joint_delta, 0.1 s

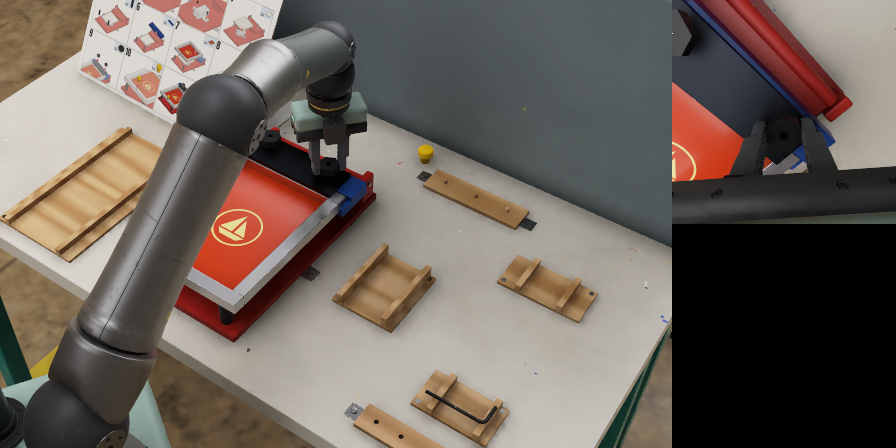R joints -29 43 18 75 -13 64 -34, 514 397 104, 0 0 -100, 99 -14 0, 32. Torso joints 498. Base. Camera 78 -660 1121, 27 65 -71, 92 -39 0

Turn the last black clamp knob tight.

R462493437501548494750468 B500500500
